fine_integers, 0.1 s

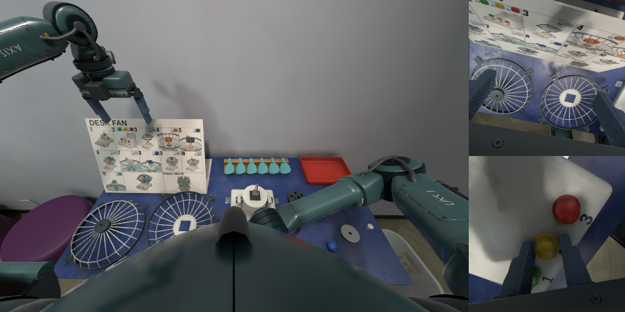R 214 -69 841, -1 0 -100, -78 -62 0, 29. L 490 309 1127, -1 1 -100, -1 -100 -1, 110. Base. Head 0 48. Camera 108 0 1388, 67 0 -74, 0 -100 0
21383,-6945,84111,28287,-13631,-120,2872,49034,30891,112651,-31353,106,180,11000,0,0,0,-23,8386

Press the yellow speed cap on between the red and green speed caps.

21378,-6956,84215,28282,-13619,-114,3205,49032,30884,112648,-31352,107,182,11000,9,12,2,-29,8384
